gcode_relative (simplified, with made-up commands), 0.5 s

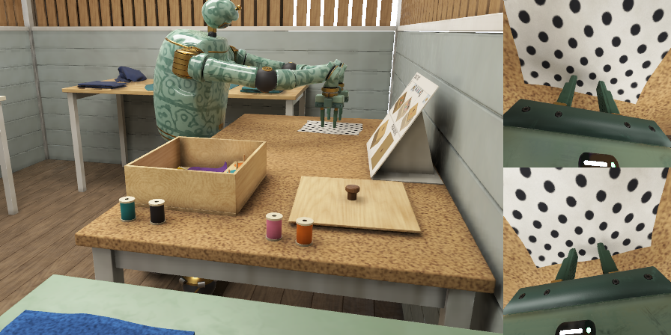R 642 -36 831, 0 -1 -100, 100 -3 0, 38. L 648 143 829, 0 0 -100, -100 4 0, 38. Base. Camera 834 -1901 1202, -26 92 -29, 96 27 0

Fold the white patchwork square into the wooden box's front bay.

T1 G91 G1 X-0.2 Y0.9 Z-9.5
T2 G91 G1 X0.4 Y1.2 Z-9.3
